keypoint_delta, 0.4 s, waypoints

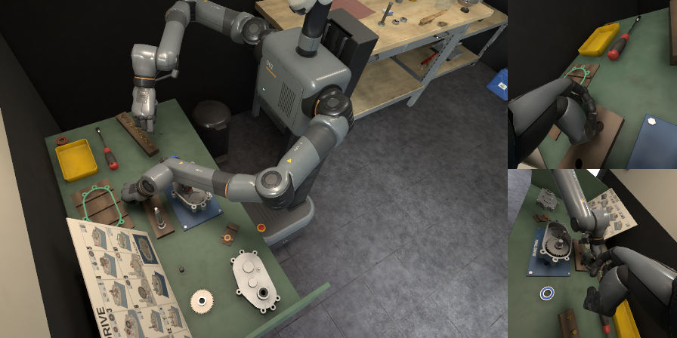R -262 792 700, -1 100 0, -7 0 -100, 9, tips 17 29 108, 26 64 109, 6 44 75, -13 40 67. L -297 972 525, 7 99 12, 100 -6 -3, 0, tips 17 -36 108, 25 -54 109, 6 -44 71, -13 -40 64. Base. Camera 1807, 8 82 57, 99 -10 0

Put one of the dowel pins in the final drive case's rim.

R500500500t499500500i500499500m500500500r500500500 L489498498527494498528499491t501498499i500502499m500500498r500499498 B500500500
